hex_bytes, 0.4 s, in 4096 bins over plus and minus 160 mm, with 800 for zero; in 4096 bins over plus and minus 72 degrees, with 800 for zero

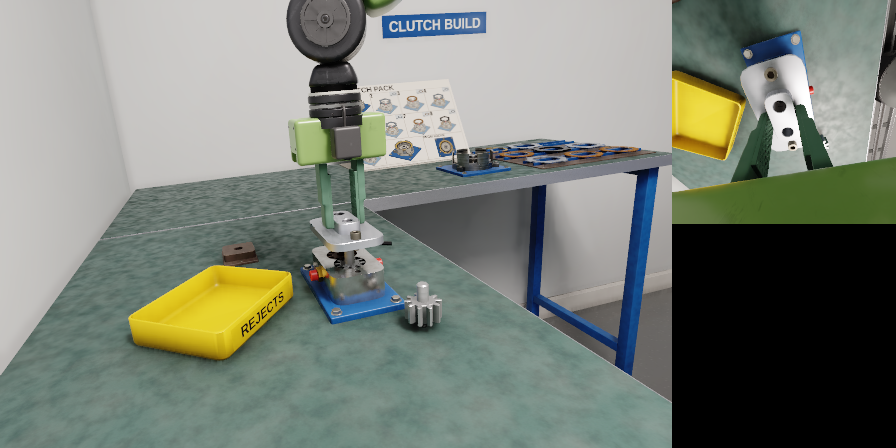R -3 170 557, 0 100 0, 96 0 28, 30. Base. Camera 260, -2 29 96, 100 8 0

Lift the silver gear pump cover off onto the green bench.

5326EF740800800800FFF800800800
